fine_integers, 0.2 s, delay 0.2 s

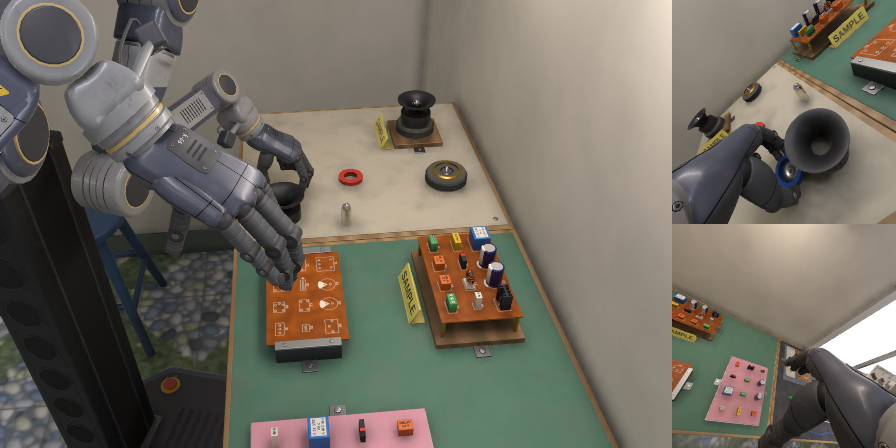R 357 -263 377, 0 0 -100, 100 0 0, 96, tips 15 -12 123, 21 106 124, 4 106 125, -13 107 122, -28 104 102. L 220 314 21, 0 0 -100, -98 -22 0, 44, tips 15 -17 125, 24 -76 126, 6 -76 126, -10 -40 66, -22 -39 60. Base. Camera 555 -681 777, -18 75 -63, 98 21 -2
35656,-26288,37671,-22204,-22203,25,9600,1494,-1205,12306,2111,10566,12424,395,10633,12532,-1255,10669,12162,-2815,10436,10223,21961,31380,2089,-24508,19634,24,4390,1537,-1710,12454,2381,-7632,12569,598,-7569,12556,-997,-4029,6611,-2155,-3910,5960,0,0,0

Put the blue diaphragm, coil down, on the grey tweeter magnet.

35655,-26316,37666,-22214,-22214,24,9600,1492,-1200,12307,2112,10562,12425,393,10631,12533,-1256,10666,12164,-2816,10434,10224,22038,31760,2545,-24464,19686,38,2683,1531,-2839,12235,2282,-7292,12507,600,-7038,12360,-997,-4029,6311,-2055,-3910,5660,-15,0,0
